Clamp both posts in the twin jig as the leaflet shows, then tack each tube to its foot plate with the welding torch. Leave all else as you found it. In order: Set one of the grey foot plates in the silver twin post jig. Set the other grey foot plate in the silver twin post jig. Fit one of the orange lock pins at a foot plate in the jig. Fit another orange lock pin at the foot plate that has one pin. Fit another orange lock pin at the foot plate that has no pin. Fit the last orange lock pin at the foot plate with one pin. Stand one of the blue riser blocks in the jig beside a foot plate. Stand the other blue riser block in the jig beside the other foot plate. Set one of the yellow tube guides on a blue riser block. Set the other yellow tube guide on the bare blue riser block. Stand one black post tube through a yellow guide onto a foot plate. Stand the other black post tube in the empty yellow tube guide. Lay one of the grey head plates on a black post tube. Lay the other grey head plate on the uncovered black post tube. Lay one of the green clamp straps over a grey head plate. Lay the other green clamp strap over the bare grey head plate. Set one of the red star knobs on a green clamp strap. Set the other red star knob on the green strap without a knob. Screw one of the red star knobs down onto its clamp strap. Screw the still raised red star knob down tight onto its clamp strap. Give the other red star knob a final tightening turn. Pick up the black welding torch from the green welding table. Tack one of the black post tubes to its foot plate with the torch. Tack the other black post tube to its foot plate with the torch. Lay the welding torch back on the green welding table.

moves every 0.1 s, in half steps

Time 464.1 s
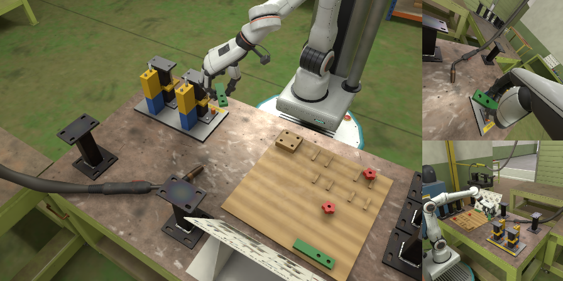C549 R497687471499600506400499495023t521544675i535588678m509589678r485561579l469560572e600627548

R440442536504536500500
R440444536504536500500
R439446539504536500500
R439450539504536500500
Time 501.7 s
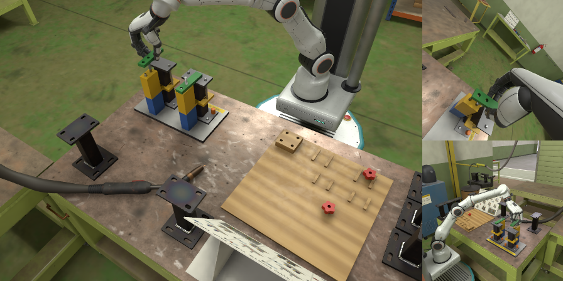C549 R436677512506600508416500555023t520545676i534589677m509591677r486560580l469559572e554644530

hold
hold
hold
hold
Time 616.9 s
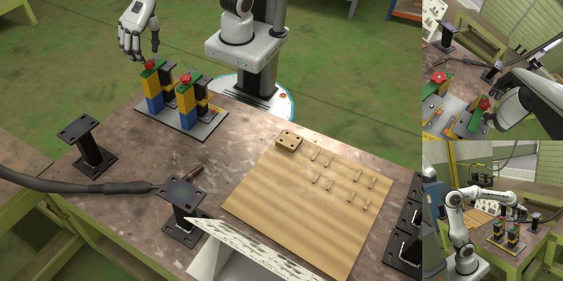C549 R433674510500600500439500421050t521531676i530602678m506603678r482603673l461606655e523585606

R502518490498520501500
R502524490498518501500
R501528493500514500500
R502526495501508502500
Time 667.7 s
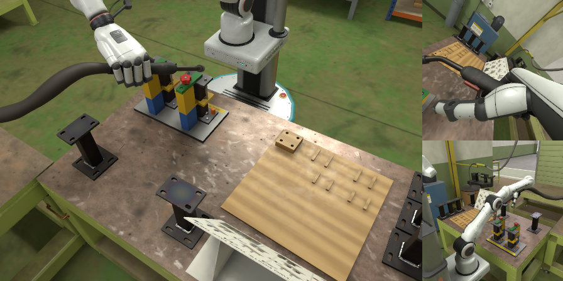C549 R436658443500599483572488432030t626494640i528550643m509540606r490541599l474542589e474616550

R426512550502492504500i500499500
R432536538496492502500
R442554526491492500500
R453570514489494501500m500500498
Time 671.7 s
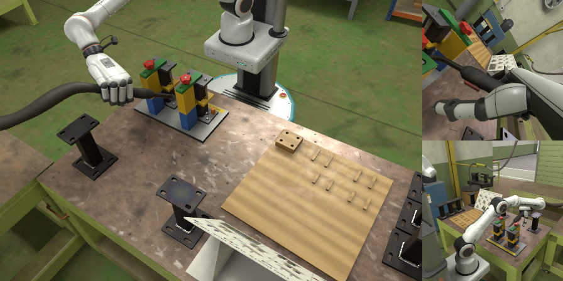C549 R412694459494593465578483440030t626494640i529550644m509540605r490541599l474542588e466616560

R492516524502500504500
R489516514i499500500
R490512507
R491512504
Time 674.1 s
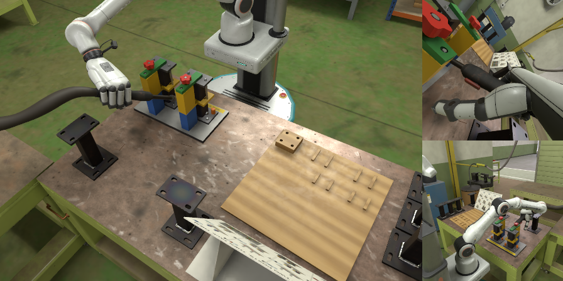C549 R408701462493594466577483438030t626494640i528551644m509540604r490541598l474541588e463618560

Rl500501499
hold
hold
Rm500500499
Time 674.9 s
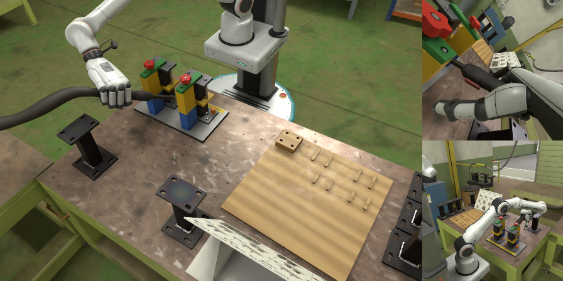C549 R408701462493594466577483439030t626494640i528551643m509540604r490541598l474542589e463618560

hold
hold
hold
hold
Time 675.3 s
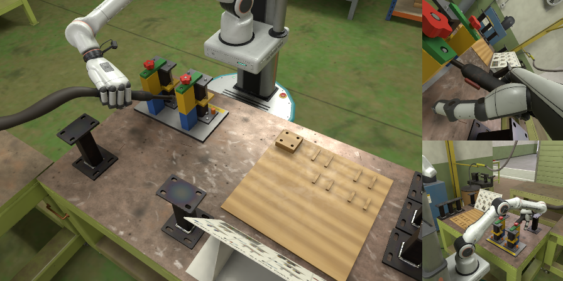C549 R408701462493594466577483439030t626494640i528550643m509540604r490541598l474542589e463618560

hold
hold
hold
hold
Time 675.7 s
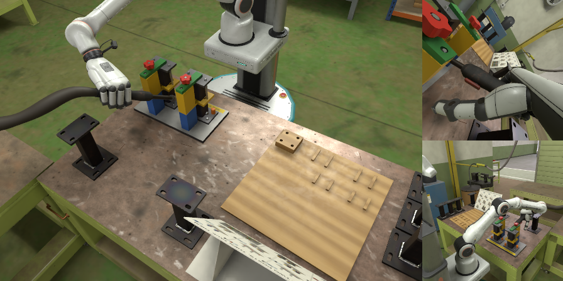C549 R408701462493594466577483439030t626494640i528550643m509540604r490541598l474542589e463618560

hold
Rt497522505
Rt494535510
Rt493532510
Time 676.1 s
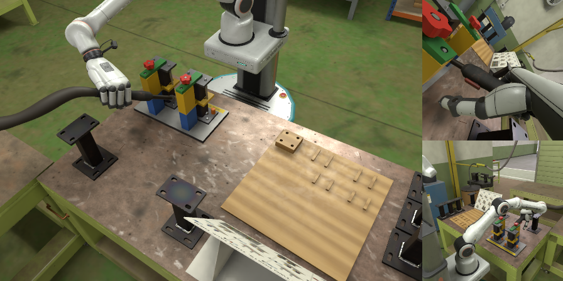C549 R408701462493594466577483439011t623513645i528550643m509540604r490541598l474542589e463618560

Rt489537506m501500500
Rt488538502
Rt487538499
Rt485536495m500500499
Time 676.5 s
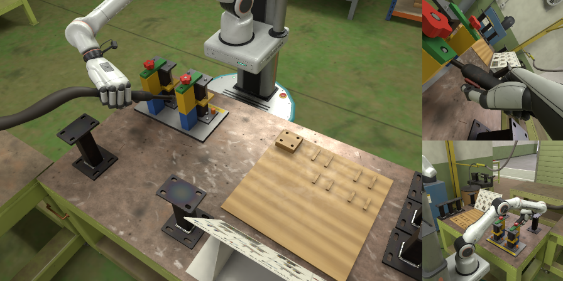C549 R408701462493594466577483439000t611554652i528550643m510540605r490541598l474542589e463618560

Rt485535492
Rt484534490
Rt484533490
Rt484531490r500501500
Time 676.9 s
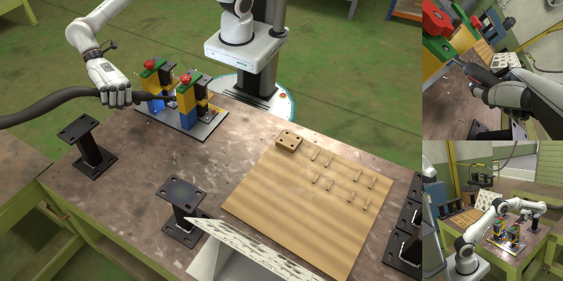C549 R408701462492593465578484439000t601573652i529553645m510541605r490541598l475541589e463618560

Rt484530491
Rt484529491i499495496
hold
hold
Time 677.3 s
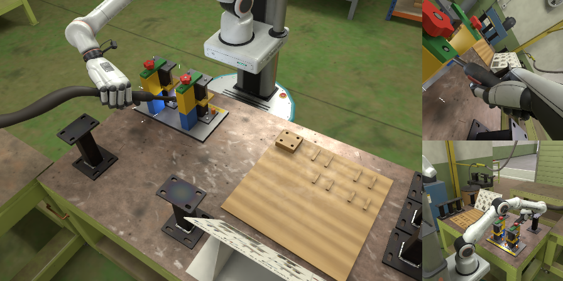C549 R408701462492593465578484440000t598575653i529554645m510541606r490542599l475541589e463618560

R504494503
hold
hold
hold
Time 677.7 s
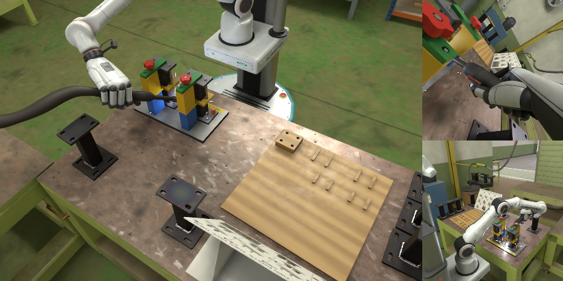C549 R408701462492594466578484440000t598575654i529554645m510541606r490542599l475541589e463618560

hold
Rt486527487
Rt484528487
Rt485527488
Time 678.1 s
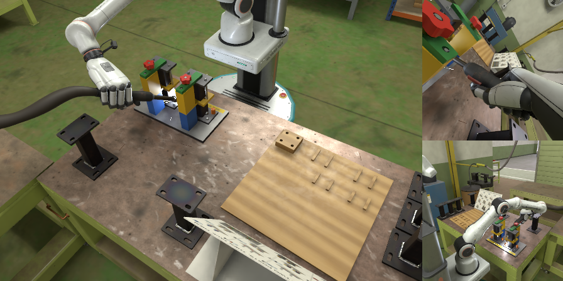C549 R408701462492594465578484440000t596577652i529554645m510541606r490542599l475541589e463618560

Rt486525489
hold
hold
Rt489524490
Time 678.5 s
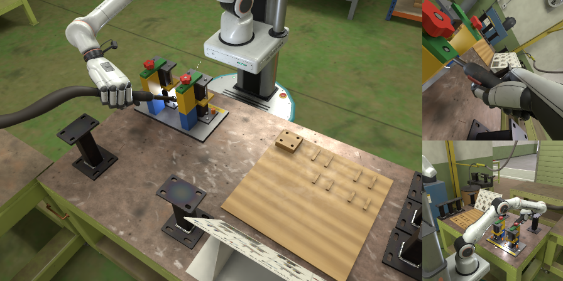C549 R408701462492593465578484440000t594577652i528554645m510541606r490542599l475541589e464617561

hold
hold
hold
hold
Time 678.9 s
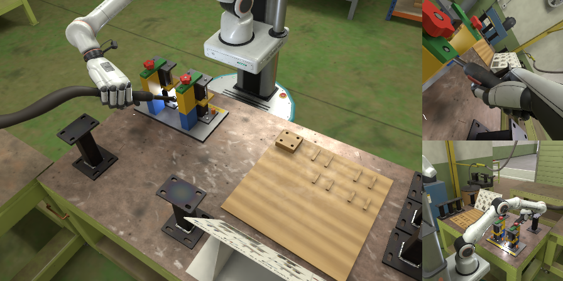C549 R408701462492593465578484440000t595577652i528554645m510541606r490542599l475541589e464617561

hold
hold
hold
hold
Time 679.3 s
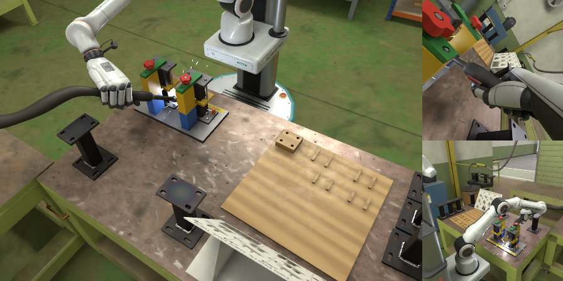C549 R408701462492593465578484440000t595577652i528554645m510541606r490542599l475541589e464617561

hold
hold
hold
hold
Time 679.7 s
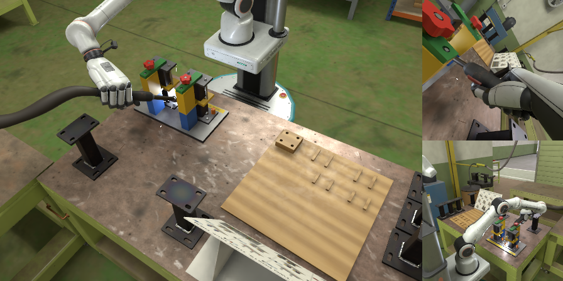C549 R408701462492593465578484440000t595577652i528554645m510541606r490542599l475541589e464617561

hold
hold
hold
hold
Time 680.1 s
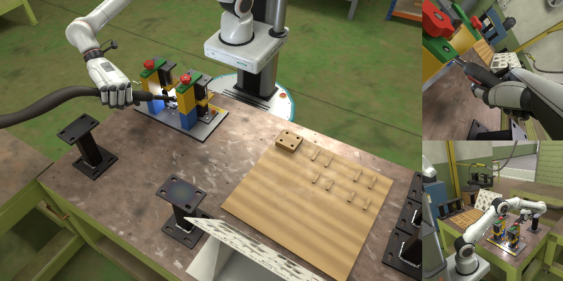C549 R408701462492593465578484440000t595577652i528554645m510541606r490542599l475541589e464617561

hold
hold
hold
Rt506499498i500499500m500501500l499500500
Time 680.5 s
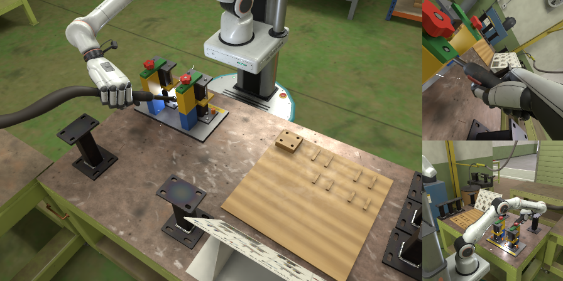C549 R408701462492593465578484440000t595577652i528554645m510541606r490542599l475541589e464617561

Rt525467497i500501500m500500501
Rt523471494i500500499m500499500
Rt524470489i500499499m500499499
Rt521471484i500499500l500500499
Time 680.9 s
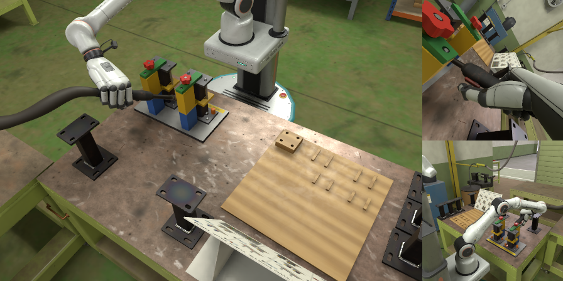C549 R408701462492593465578484439000t620546646i529554645m510541607r490542599l474541590e463617561

Rt512468490
Rt505468494m500500499
Rt498473498
hold
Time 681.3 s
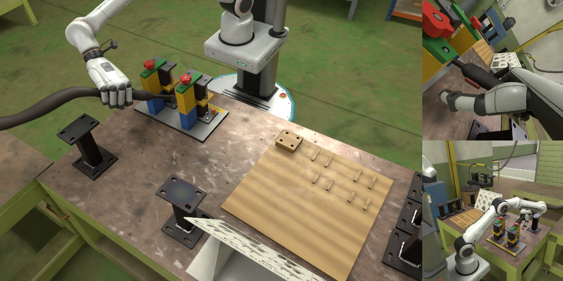C549 R408701462493594465578484439019t632507636i529554645m510541606r490542599l474541590e463618560

Rt499492499
hold
hold
hold
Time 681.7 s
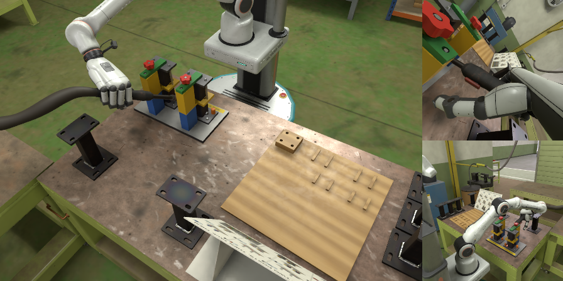C549 R408701462493594466578484439026t631500635i529554645m510541606r490542599l474541590e463618560

hold
hold
hold
hold
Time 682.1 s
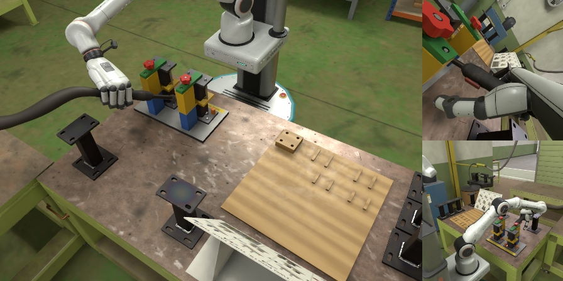C549 R408701462492594466578484439026t631500635i529554645m510541606r490542599l474541590e463618560

Rm500500498
hold
hold
Rm500500499
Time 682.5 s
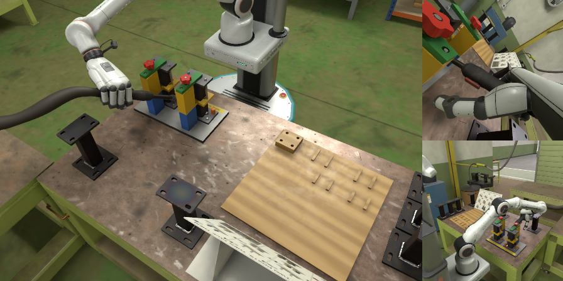C549 R408701462492594465578484439027t631500635i529554645m510541606r490542599l474541589e463618560

hold
hold
Rl501500499
hold
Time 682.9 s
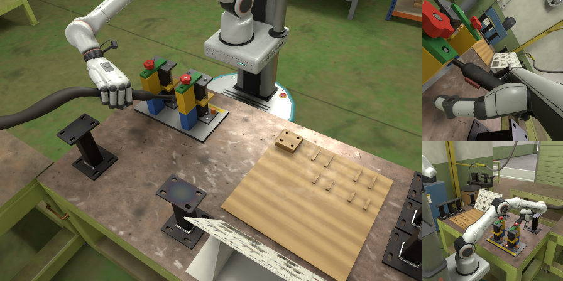C549 R408701462492594465578484439027t631500635i529554645m510541606r490542599l474541589e463618560

hold
hold
hold
hold
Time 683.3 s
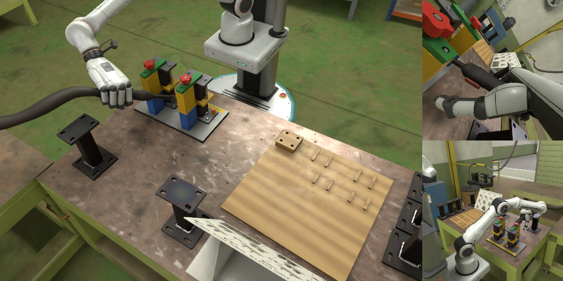C549 R408701462492594465578484439027t631500635i529554645m510541606r490542599l475541589e463618560

hold
hold
hold
hold
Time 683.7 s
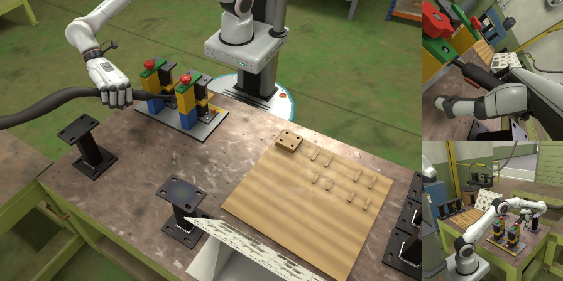C549 R408701462493594466578484439027t631500635i529554645m510541606r490542599l475541589e463618560

hold
hold
hold
hold
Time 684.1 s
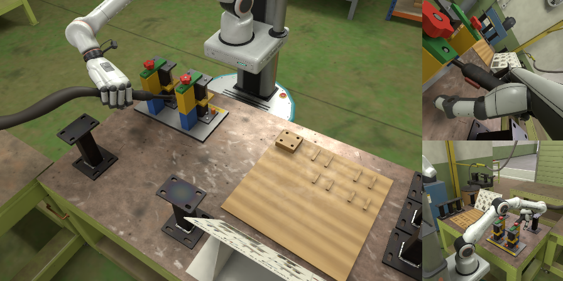C549 R408701462493594466578484439027t631500635i529554645m510541606r490542599l475541589e463618560

hold
hold
hold
hold
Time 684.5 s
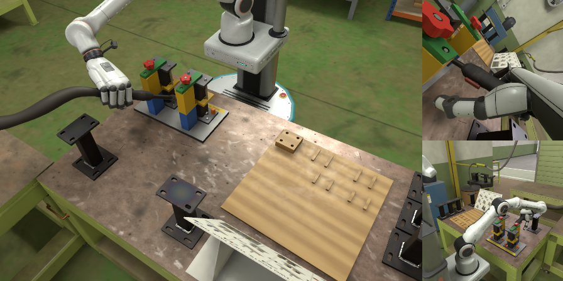C549 R408701462493594466578484439027t631500635i529554645m510541606r490542599l475541589e463618560

hold
hold
Rr500500501
hold
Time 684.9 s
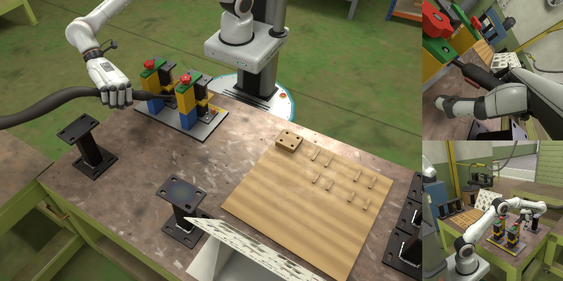C549 R408701462493594466578484439027t631500635i529554645m510541606r490542599l475541589e463618560

hold
hold
hold
hold
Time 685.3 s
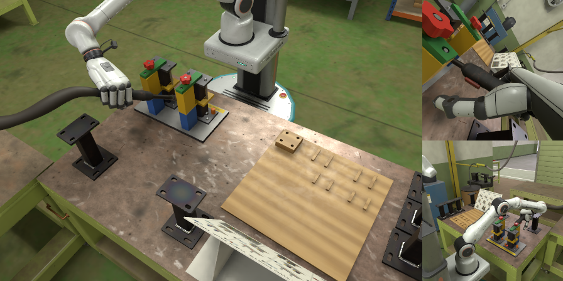C549 R408701462493594466578484439027t631500635i529554645m510541606r490541599l475541589e463618560

hold
Rr500500499
hold
hold
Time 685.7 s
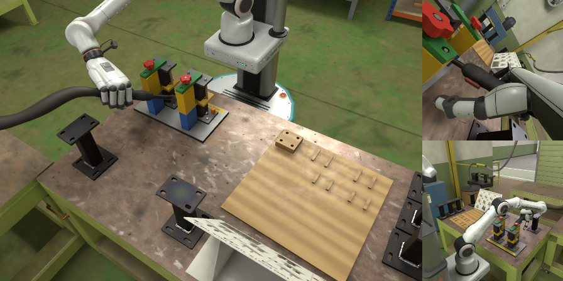C549 R408701462493594466578484439027t631500635i529554645m510541606r490541599l475541589e463618560

R495494504
R489494510
R486496512
R487496511
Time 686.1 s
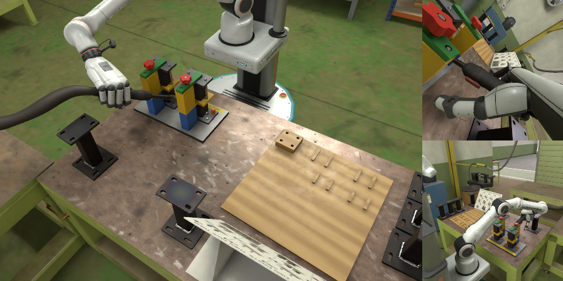C549 R406701463493594465578484439027t631500635i529554645m510541606r490541599l475541589e462618561

R489496510
R488494508
hold
hold
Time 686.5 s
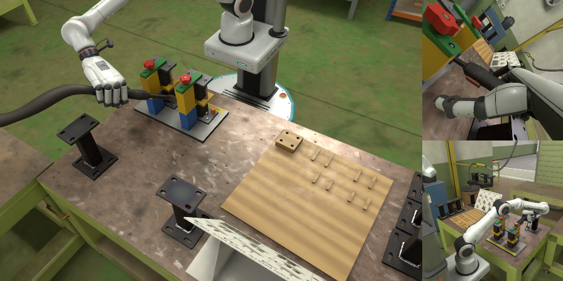C549 R404701464493594465577483439027t631500635i529555646m510541606r490541599l475540589e461620561

R502496504
hold
hold
Rt491518510
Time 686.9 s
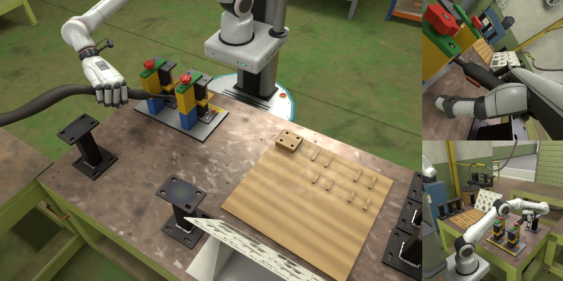C549 R404701465493594466577483439027t631500635i529555646m510541606r490541599l475540589e461620561

Rt488530515
Rt488530514
R501494502t488535506
Rt488537501
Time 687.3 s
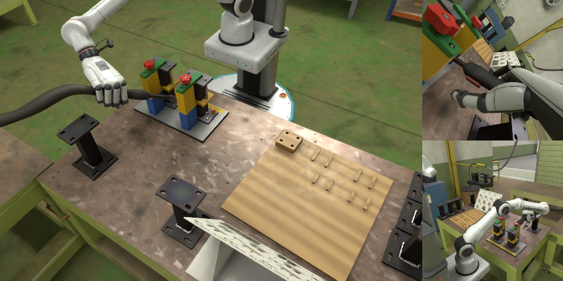C549 R404701465493594466577483438000t618529650i529555646m510541606r490541599l475540589e461620561

Rt487537498
Rt486535495
Rt485533492
Rt484532491
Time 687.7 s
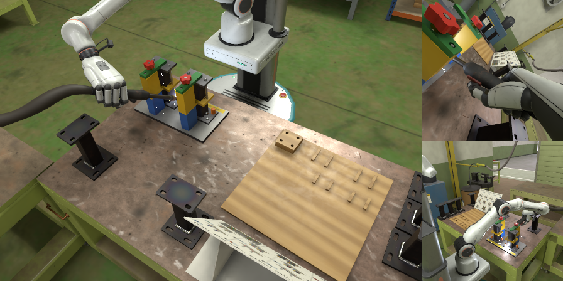C549 R404701465493594466577484439000t603571650i529555646m510541606r490541599l475540589e461620561

Rt484531490i500498498
Rt484530490l499501499
Rt484528490
Rt484528490i499495497
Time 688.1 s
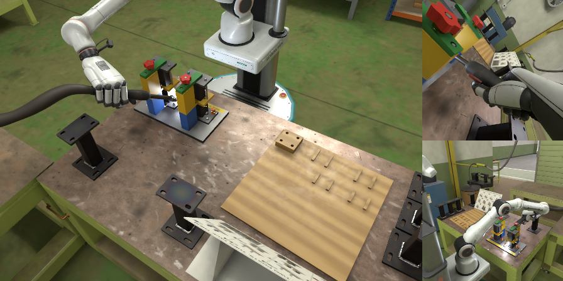C549 R404701465492593465578484440000t595581651i529558647m510542607r490541599l476540590e461620561

R502494504t485526491
R496494506
R489494510
R487496511
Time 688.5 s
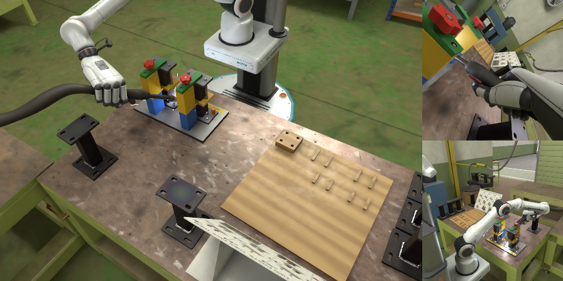C549 R403701465492594466578484439000t594580653i529558647m510542607r490541599l476540590e460620561

R490496512
R495494507
hold
hold
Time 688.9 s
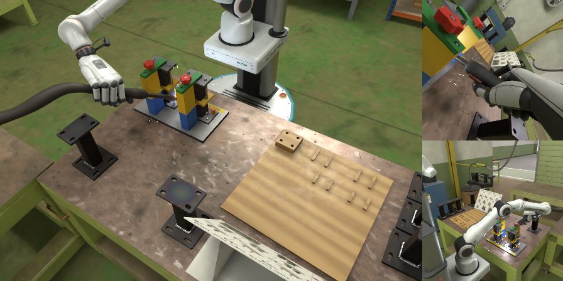C549 R401701467493594466578484439000t593581654i529558647m510542607r490541599l476540590e459621561

hold
hold
hold
hold
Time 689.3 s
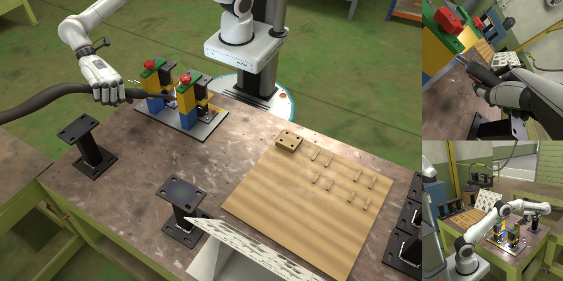C549 R401701467493594466578484439000t592581654i529558647m510542607r490541599l476540590e459621561

hold
hold
hold
hold
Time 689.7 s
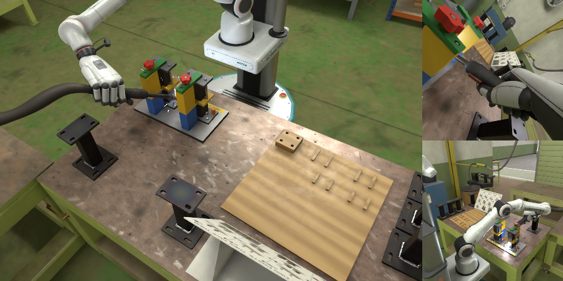C549 R401701466492593465578484439000t584590653i529558647m510542606r490541599l476540590e459621562

hold
hold
hold
hold
